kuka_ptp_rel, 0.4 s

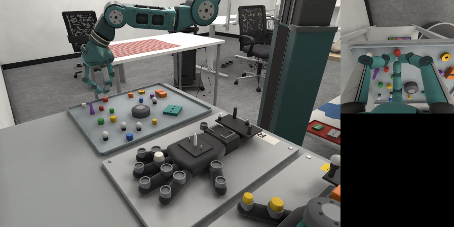R joints -22 18 79 -8 -58 -168, 525 164 47, 0 0 -100, -98 -20 0, 6, tips 0 -14 149, 9 5 148, -8 5 148. Torso joints 779. Base. Camera 211 845 332, 12 -88 -47, -99 -12 -3

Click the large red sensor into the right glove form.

PTP_REL {A1 0.03, A2 0.35, A3 -4.77, A4 -0.46, A5 4.30, A6 0.82}
GRIP(22.3)
SET_thumb({thumb_x 0.0, thumb_y -7.7, thumb_z 5.1})
SET_index({index_x 9.2, index_y 5.5, index_z 5.9})
SET_middle({middle_x -10.2, middle_y 6.5, middle_z 5.9})
